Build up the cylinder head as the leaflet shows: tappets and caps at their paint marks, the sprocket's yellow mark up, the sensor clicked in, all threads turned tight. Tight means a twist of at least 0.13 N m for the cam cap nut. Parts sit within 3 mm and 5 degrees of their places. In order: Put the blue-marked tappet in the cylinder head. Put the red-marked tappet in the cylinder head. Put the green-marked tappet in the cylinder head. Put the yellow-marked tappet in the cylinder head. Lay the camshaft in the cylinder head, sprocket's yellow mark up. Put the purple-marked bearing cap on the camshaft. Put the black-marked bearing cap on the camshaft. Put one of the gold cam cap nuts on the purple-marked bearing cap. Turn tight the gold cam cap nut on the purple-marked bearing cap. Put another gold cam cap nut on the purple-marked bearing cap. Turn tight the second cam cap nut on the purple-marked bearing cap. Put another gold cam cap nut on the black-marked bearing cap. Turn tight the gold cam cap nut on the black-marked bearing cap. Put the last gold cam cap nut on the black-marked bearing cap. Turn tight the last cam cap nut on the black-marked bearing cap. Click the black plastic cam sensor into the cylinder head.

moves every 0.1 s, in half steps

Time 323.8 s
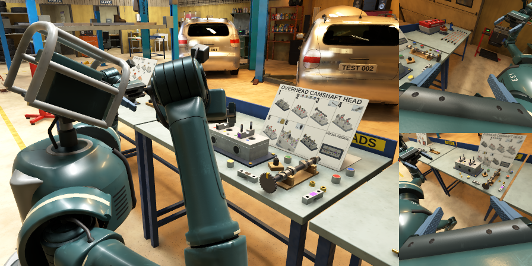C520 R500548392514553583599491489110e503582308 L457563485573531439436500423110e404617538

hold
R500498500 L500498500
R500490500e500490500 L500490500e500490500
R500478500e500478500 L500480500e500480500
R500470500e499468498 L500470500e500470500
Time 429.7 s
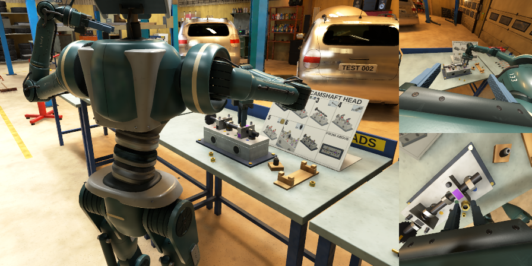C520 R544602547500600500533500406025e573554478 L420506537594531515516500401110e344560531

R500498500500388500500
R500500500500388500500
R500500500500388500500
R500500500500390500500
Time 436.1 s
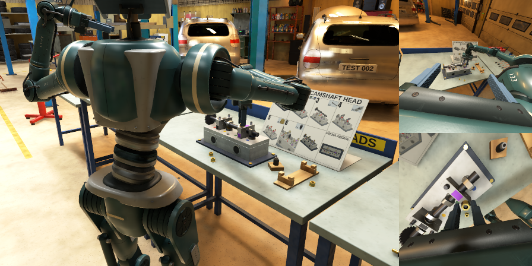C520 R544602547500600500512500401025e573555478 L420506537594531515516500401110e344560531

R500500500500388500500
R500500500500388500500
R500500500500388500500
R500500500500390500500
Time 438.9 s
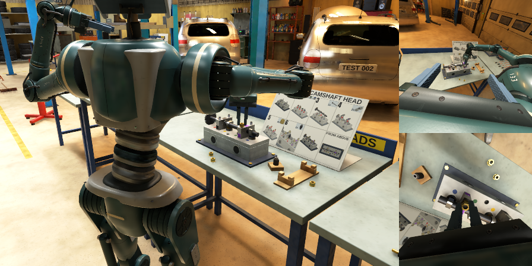C520 R544602547500600500402500521016e575545478 L420506537594531515516500401110e344560531

R500500500500508500500
R500500500500536500500
R500500500500570500500
R500500500500594500500
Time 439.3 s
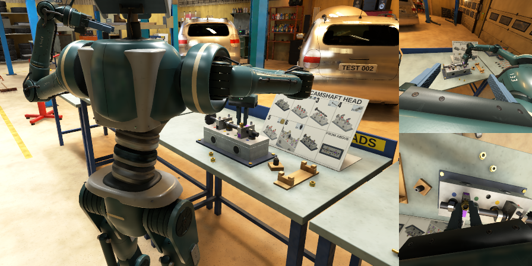C520 R544602547500600500412500547016e575546478 L420506537594531515516500401110e344560531

R500500500500606500500
R500500500500610500500
R500500500500612500500
R500500500500612500500
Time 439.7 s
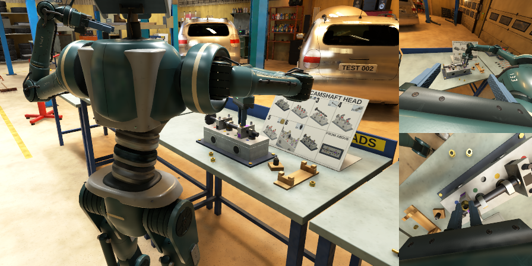C520 R544602547500600500473500596016e575547478 L420506537594531515516500401110e344560531

R500500500498612501500
R500500500498610501500
R500500500499612498500
R500500500499612498500
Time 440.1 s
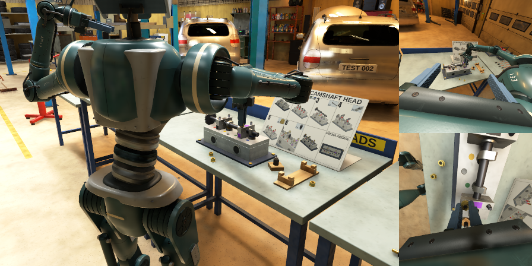C520 R544602547500600500562500579016e574549478 L420506537594531515516500401110e344560531

R500500500500612500500
R500500500500612500500
R500500500500610500500e500502500
R500500500500610500500
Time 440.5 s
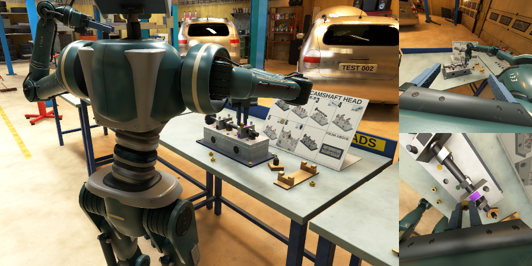C520 R544602547500600500598500518016e574551478 L420506537594531515516500401110e344560531

R500500500500612500500
R500500500500612500500
R500500500500612500500
R500500500500612500500
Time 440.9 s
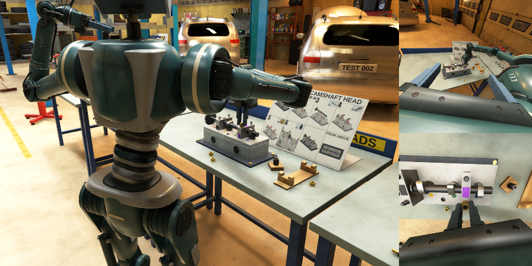C520 R544602547500600500579500439016e574552478 L420506537594531515516500401110e344560531

R500500500500612500500
R500500500500612500500
R500500500500612500500
R498500501500612500500
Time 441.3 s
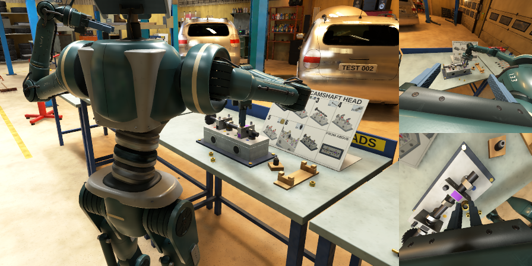C520 R544602547500600500508500400016e573555478 L420506537594531515516500401110e344560531

R498500501500610500500
R498500501500600500500
R498500501500586500510
R498500501500552500509
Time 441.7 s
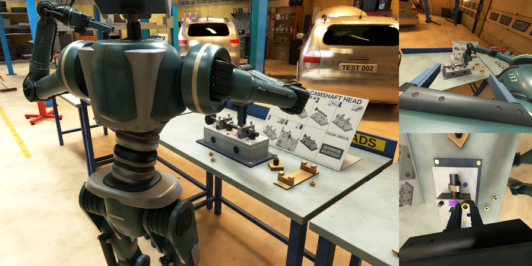C520 R544602547500600500435500424023e572557478 L420506537594531515516500401110e344560531

R500500500
hold
R502500499500494500500
R500500500500464500500
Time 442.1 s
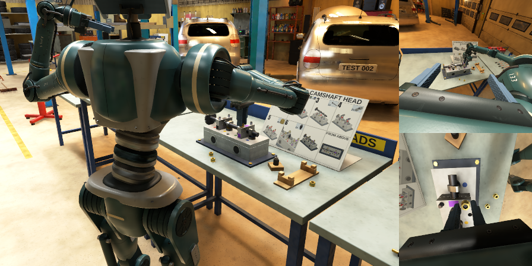C520 R544602547500600500434500425025e572558478 L420506537594531515516500401110e344560531

R500500500498430501500
R500500500498406501500
R500500500501394502500
R500500500501390502500
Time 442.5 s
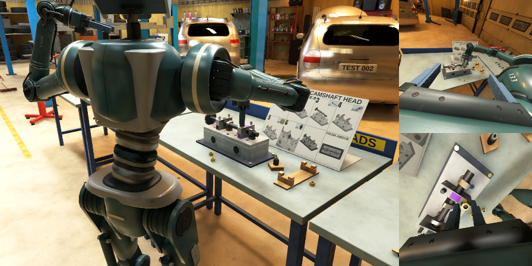C520 R544602547500600500492500400025e573556478 L420506537594531515516500401110e344560531

R500500500500390500500
R500500500500388500500
R500500500500388500500
R500500500500388500500
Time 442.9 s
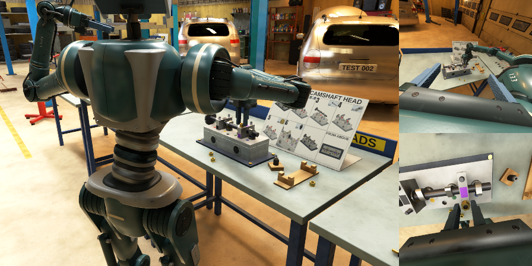C520 R544602547500600499575500434025e573553478 L420506537594531515516500401110e344560531

R500500500501388502500
R500500500501388502500
R499500498500388500500
R499500498500390500500
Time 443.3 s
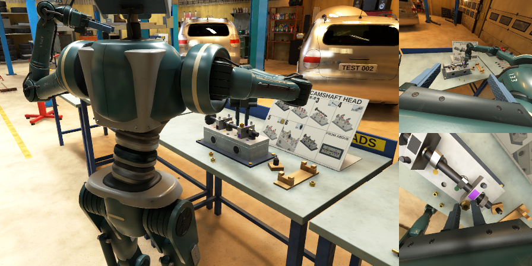C520 R543602547500600499599500512025e574551478 L420506537594531515516500401110e344560531

R500500500500390500500
R503500501501388502500
R502500499501388502500e504486498
R500500500500390500500
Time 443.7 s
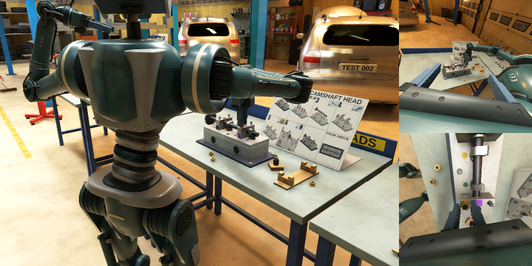C520 R544602547500600500558500581025e574549478 L420506537594531515516500401110e344560531

R498500501500390500500
R500500500500388500500
R502500499500388500500
R500500500501388502500
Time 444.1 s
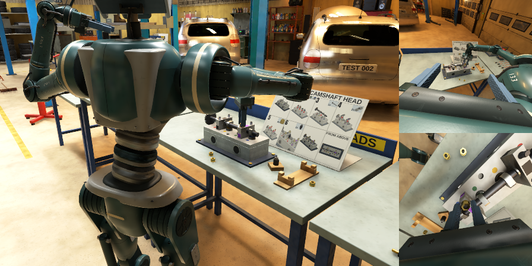C520 R544602547500600500479500598025e575547478 L420506537594531515516500401110e344560531

R500500500501388502500
R500500500500388500500
R500500500500390500500
R500500500500398500500
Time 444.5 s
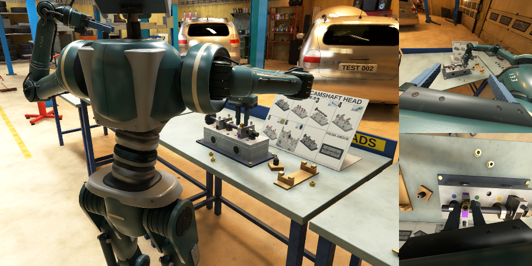C520 R544602547500600500414500551025e575546478 L420506537594531515516500401110e344560531

R500500500500414500500
R500500500500448500500
hold
hold
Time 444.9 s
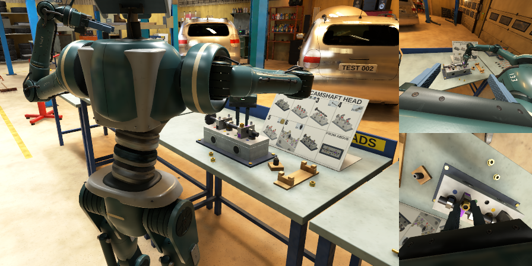C520 R544602547500600500402500521025e575546478 L420506537594531515516500401110e344560531

hold
R500500500500500500484
hold
hold
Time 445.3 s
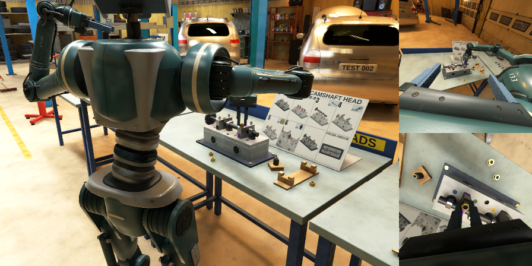C520 R544602547500600500402500521016e575546478 L420506537594531515516500401110e344560531

hold
R500500500500520500500
R500500500500554500500
R500500500500584500500
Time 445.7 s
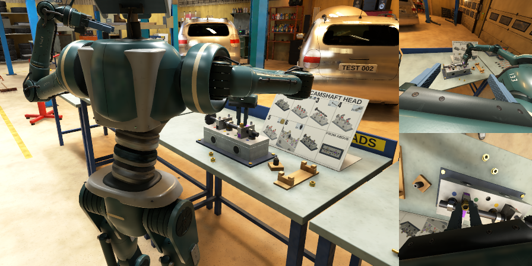C520 R544602547500600500412500547016e575546478 L420506537594531515516500401110e344560531

R500500500500602500500
R500500500500608500500
R500500500500610500500
R500500500500612500500
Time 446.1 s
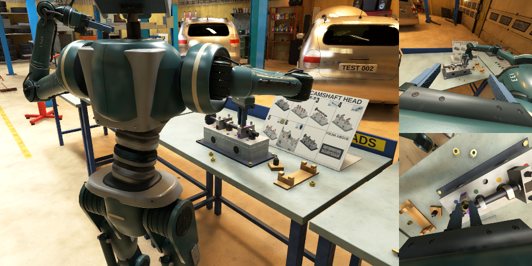C520 R544602547500600500473500596016e575548478 L420506537594531515516500401110e344560531

R500500500500612500500e500500500
R500500500500612500500
R500500500498612501500
R500500500498612501500
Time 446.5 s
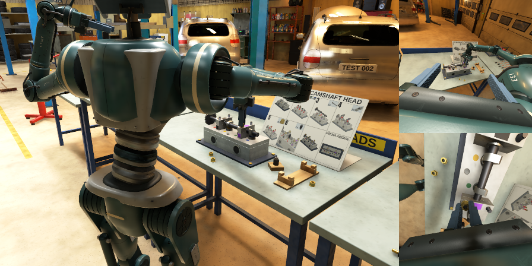C520 R544602547499600500553500585016e575548478 L420506537594531515516500401110e344560531

R500500500499612498500
R500500500499612498500
R500500500500612500500
R500500500500612500500
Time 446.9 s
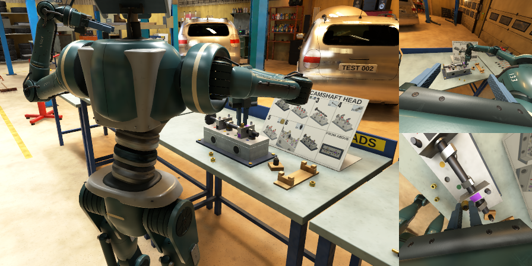C520 R544602547500600500598500518016e574550478 L420506537594531515516500401110e344560531

R500500500500610500500
R500500500500610500500
R500500500500612500500
R500500500500612500500
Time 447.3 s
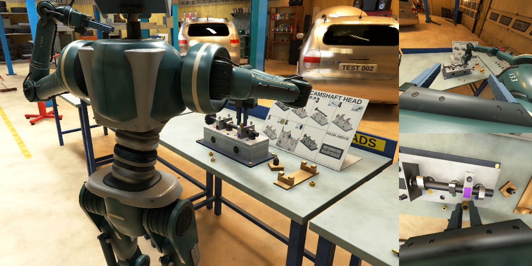C520 R544603547500600500579500439016e574553478 L420506537594531515516500401110e344560531

R500500500500612500500
R500500500500612500500
R500500500500612500500
R500500500500612500500
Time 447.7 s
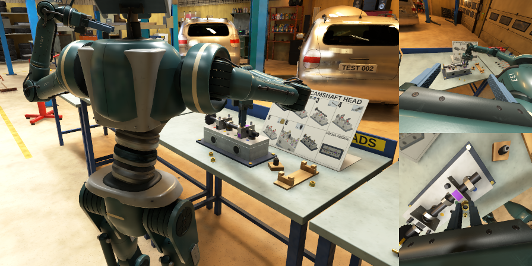C520 R544603547500600500508500400016e573555478 L420506537594531515516500401110e344560531

R498500501500610500500
R498498501500606500500
R498498501500596500500e497504503
R498498501500570500510
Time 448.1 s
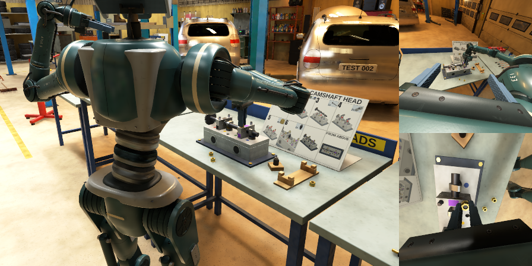C520 R544603547500600500439500421016e572557478 L420506537594531515516500401110e344560531

R498498501500534500509
hold
R502502499
R502502499500480500500
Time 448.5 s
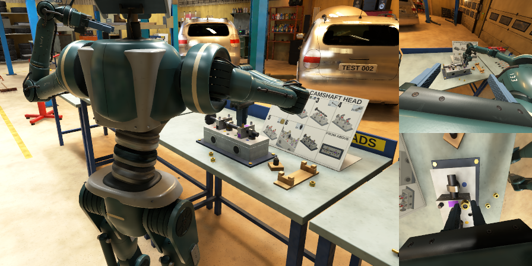C520 R544603547500600500433500425025e572557478 L420506537594531515516500401110e344560531

R502502499500446500500
R500500500500416500500
R500500500500398500500
R500500500500390500500
